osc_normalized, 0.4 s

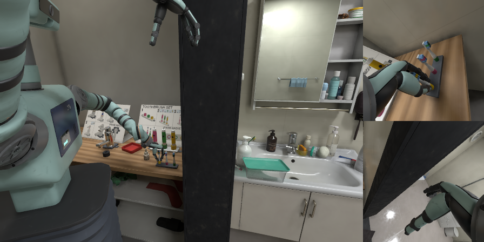R 380 -139 1459, 0 0 -100, 100 0 0, 81, tips 13 -10 103, 18 89 104, 3 90 105. L 385 322 892, 2 -10 -99, -97 -23 0, 6, tips 13 -30 104, 20 -47 106, 5 -49 105. Base. Camera 269 -578 1406, 26 92 -30, 96 -28 -3

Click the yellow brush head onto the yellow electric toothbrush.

[0.000, 0.000, 0.000, 0.000, 0.000, 0.000, -1.00, 0.000, 0.000, 0.000, 0.000, 0.000, 0.000, 0.000, 0.000, 0.000, 0.095, 0.049, 0.312, -0.001, 0.000, -0.007, 1.00, -0.002, -0.002, 0.002, -0.001, 0.007, -0.001, 0.000, 0.007, -0.003, 0.000, 0.000, 0.000]
